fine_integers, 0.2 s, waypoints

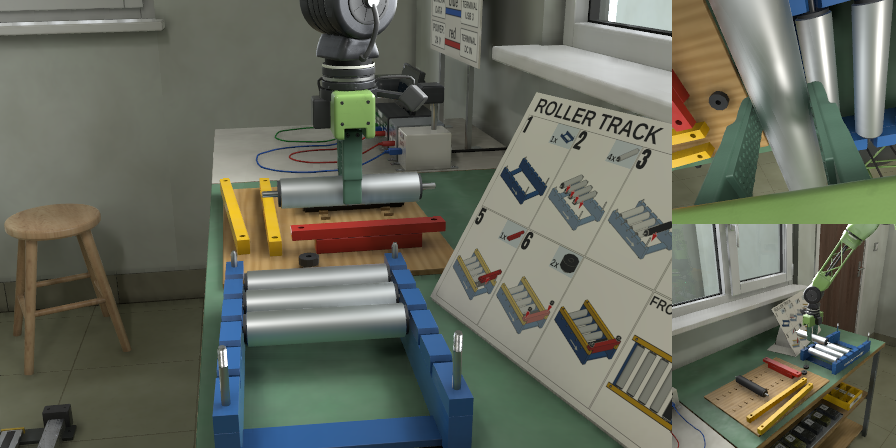R 856 -7 148, 0 0 -100, -43 -90 0, 37. Base. Camera 351 -797 434, 49 81 -32, 85 -53 -2
85605,-727,14764,-30625,6850,15,3674,0,0,0

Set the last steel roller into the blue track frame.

82224,-5068,14935,-30651,6864,55,49,4,-4,-2
